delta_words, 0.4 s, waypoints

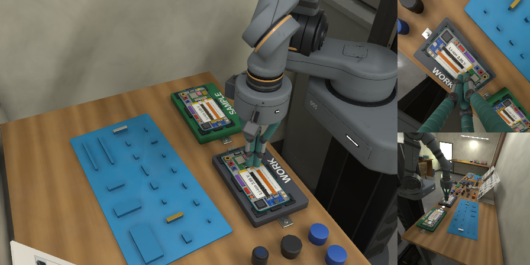R 115 610 583, 0 100 -1, -91 -1 -41, 2. Base. Camera 648, 0 67 74, 100 0 0

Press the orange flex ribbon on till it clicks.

R left 1 up 10 away 1 tipaway 0 close 2 B500500500
